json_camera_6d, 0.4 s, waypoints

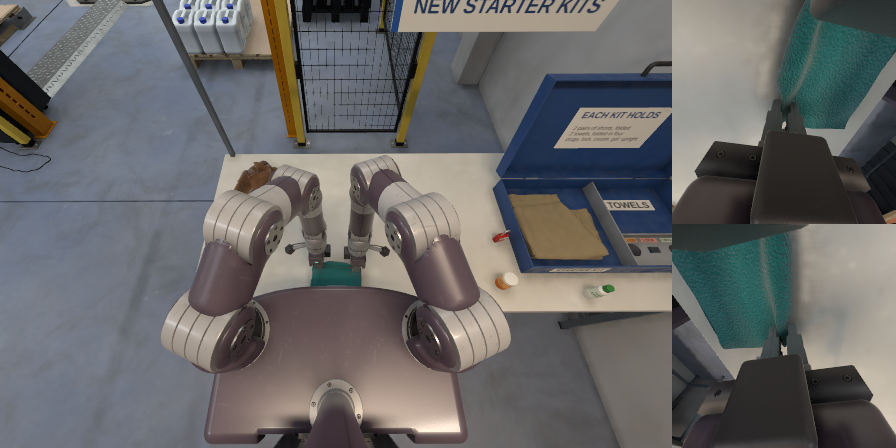R 72 154 978, 0 60 80, 0 -80 60, 13. L -64 146 982, 0 59 81, -1 81 -59, 11. Base. Head 0 62. Camera 1761, 0 -47 -88
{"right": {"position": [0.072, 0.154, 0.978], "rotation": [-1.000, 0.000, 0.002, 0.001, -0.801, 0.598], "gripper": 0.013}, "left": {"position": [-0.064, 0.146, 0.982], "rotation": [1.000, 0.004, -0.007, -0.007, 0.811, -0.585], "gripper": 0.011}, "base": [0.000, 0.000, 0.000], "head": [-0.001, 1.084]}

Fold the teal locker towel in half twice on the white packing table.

{"right": {"position": [0.073, 0.159, 0.978], "rotation": [-1.000, 0.000, 0.000, 0.000, -0.813, 0.582], "gripper": 0.007}, "left": {"position": [-0.064, 0.151, 0.983], "rotation": [1.000, 0.006, -0.006, -0.008, 0.823, -0.568], "gripper": 0.006}, "base": [0.000, 0.000, 0.000], "head": [-0.002, 1.084]}
